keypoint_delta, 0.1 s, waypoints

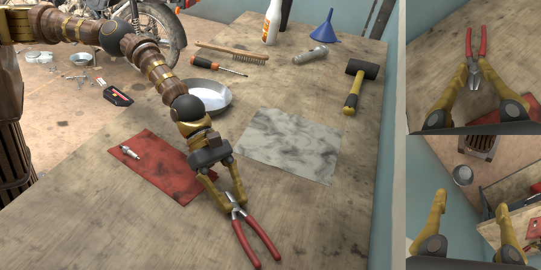R -574 364 602, 0 100 0, 94 0 34, 100. L 103 524 464, 48 53 -70, -82 0 -57, 20. Camera 543, 5 61 79, 100 -8 0

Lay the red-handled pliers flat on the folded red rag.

R500499500501501499500500499 L482457507528501518495501499
